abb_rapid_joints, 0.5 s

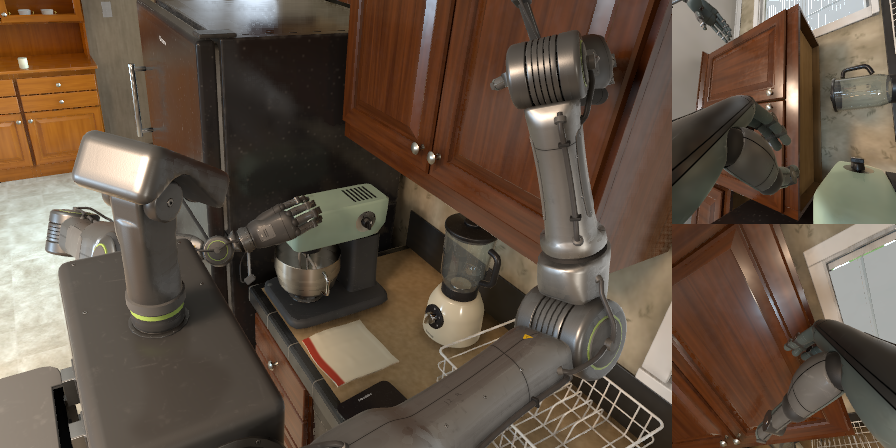R joints 94 14 100 30 -105 84, 655 35 1781, 36 82 -44, 93 -28 24, 114, tips 18 -13 147, 25 124 148, 5 125 149, -15 125 145, -33 123 122. L joints -23 70 125 -81 -32 82, 537 548 1287, 91 41 -6, -36 73 -57, 34, tips 18 -30 148, 25 -81 149, 5 -82 149, -15 -82 145, -33 -84 130. Torso joints 928. Camera -24 -520 1965, 45 74 -50, 87 -49 6
T_ROB_R: MoveAbsJ [94.4,14.2,99.7,29.7,-105.1,84.5], vmax, fine, tool0;
T_ROB_R: g_MoveTo 114.2;
T_ROB_R: Set_thumb [17.7,-12.6,147.0];
T_ROB_R: Set_index [25.1,124.1,148.4];
T_ROB_R: Set_middle [4.7,124.6,149.1];
T_ROB_R: Set_ring [-14.9,125.1,144.7];
T_ROB_R: Set_little [-33.4,122.9,122.4];
T_ROB_L: MoveAbsJ [-23.1,70.1,125.3,-80.7,-31.9,82.4], vmax, fine, tool0;
T_ROB_L: g_MoveTo 33.8;
T_ROB_L: Set_thumb [18.2,-30.0,147.7];
T_ROB_L: Set_index [24.9,-81.3,149.3];
T_ROB_L: Set_middle [4.9,-82.0,148.9];
T_ROB_L: Set_ring [-14.8,-81.8,144.6];
T_ROB_L: Set_little [-32.8,-84.4,130.1];
Set_torso [927.8];

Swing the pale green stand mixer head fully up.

T_ROB_R: MoveAbsJ [94.4,14.1,99.7,29.7,-105.0,84.4], vmax, fine, tool0;
T_ROB_L: MoveAbsJ [-32.4,66.5,125.9,-69.6,-51.9,104.8], vmax, fine, tool0;
T_ROB_L: g_MoveTo 33.7;
T_ROB_L: Set_thumb [18.1,-29.8,147.8];
T_ROB_L: Set_index [24.9,-81.5,149.3];
T_ROB_L: Set_middle [4.9,-82.3,149.0];
T_ROB_L: Set_little [-32.7,-84.3,130.1];
